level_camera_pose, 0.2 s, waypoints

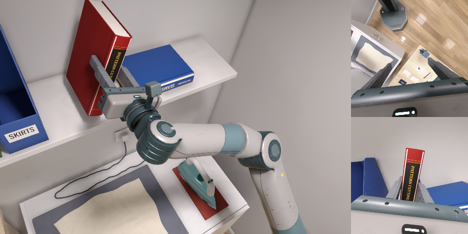R -116 446 504, -54 0 84, 78 38 50, 45. L -131 652 -199, 0 100 0, -22 0 -97, 128. Camera 2132, 10 78 62, 99 -13 0
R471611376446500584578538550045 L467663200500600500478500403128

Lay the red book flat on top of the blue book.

R490611380447498585562567540035
